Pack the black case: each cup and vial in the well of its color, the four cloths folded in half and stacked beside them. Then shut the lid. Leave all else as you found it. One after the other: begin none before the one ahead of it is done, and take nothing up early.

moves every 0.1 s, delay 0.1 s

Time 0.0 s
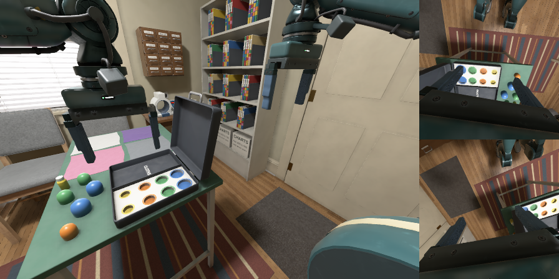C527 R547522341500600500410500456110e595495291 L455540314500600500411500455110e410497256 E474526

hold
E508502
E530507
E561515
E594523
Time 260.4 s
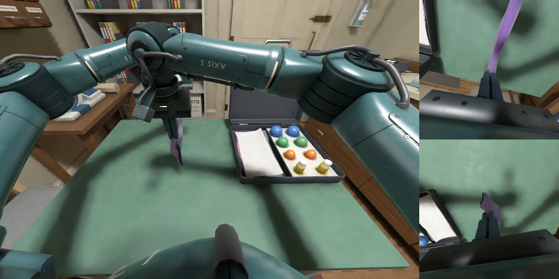C541 R473564328499599514400500492002e549520302 L470565373499599513400500492002e422526313 E506540

B505463492
B505464492
B504466493
B504468494
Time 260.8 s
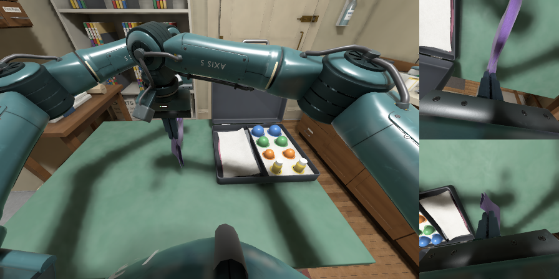C541 R473565328499599514400500492002e548520302 L470565373499599513400500492002e421526313 E506540

B504471494
B504474495
B503478495
B502482496
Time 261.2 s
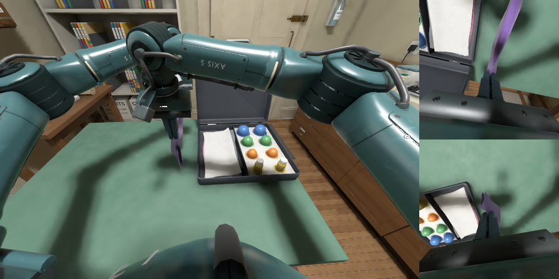C541 R473564328499599514400500492002e547520302 L470565373499599513400500492002e420526313 E506540

B502486497
B501489498
B501494499
hold
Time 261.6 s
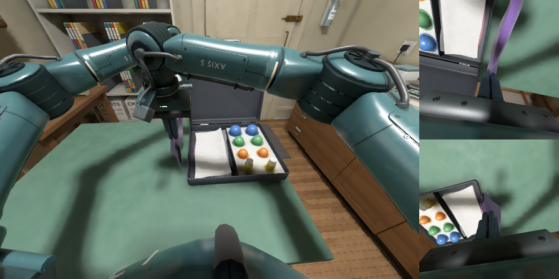C541 R473565328499599514400500492002e546520302 L470565373499599513400500492002e419526313 E506540

hold
hold
hold
R500500500 L500500500
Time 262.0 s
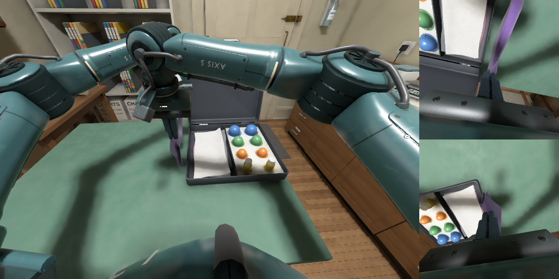C541 R473565328499599514400500492002e546520302 L470565373499599513400500492002e419526313 E506540

hold
hold
hold
hold
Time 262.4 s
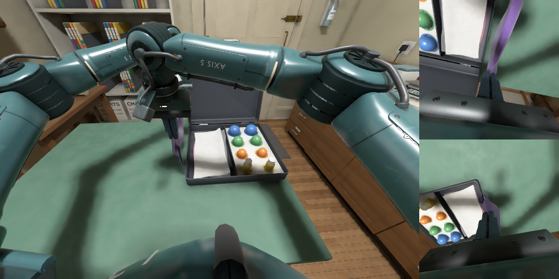C541 R473565328499599514400500493002e546520302 L470565373499599514400500492002e419526313 E506540

hold
hold
hold
hold
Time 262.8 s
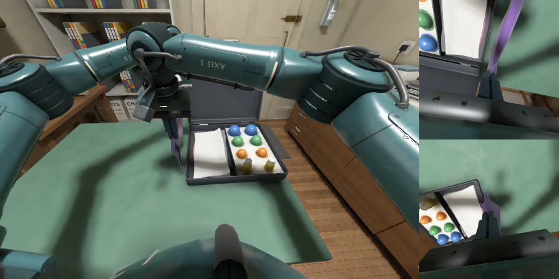C541 R473565328499599514400500493002e546520302 L470565373499599513400500492002e419526313 E506540

hold
hold
hold
hold
